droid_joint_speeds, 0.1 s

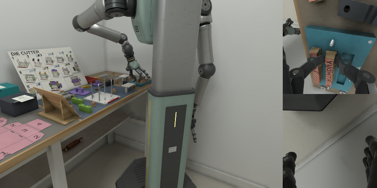R joints -17 10 -2 46 -6 -28 2, 151 -334 433, 1 -5 -100, 99 11 0, 126, tips 0 -75 145, 23 74 147, 0 74 147, -23 74 147. L joints 75 33 -108 118 -52 -20 28, 368 28 864, 0 -33 -94, 74 63 -22, 13, tips 0 16 146, 23 -91 139, 0 -14 147, -23 -87 141. Torso joints 815. Base. Camera -863 419 1207, 89 -31 -34, -32 -95 2

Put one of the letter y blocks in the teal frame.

[0.00, 0.00, 0.00, 0.00, 0.00, 0.00, 0.00, 0.00, 0.000, 0.000, 0.000, 0.000, 0.000, 0.000, 0.000, 0.000, 0.000, 0.000, 0.000, 0.000, -0.01, 0.01, -0.01, -0.01, 0.02, 0.00, -0.03, 1.00, 0.000, 0.000, 0.000, 0.000, 0.000, 0.000, 0.000, 0.000, 0.000, 0.000, 0.000, 0.000, 0.000, 0.000, 0.000, 0.00]
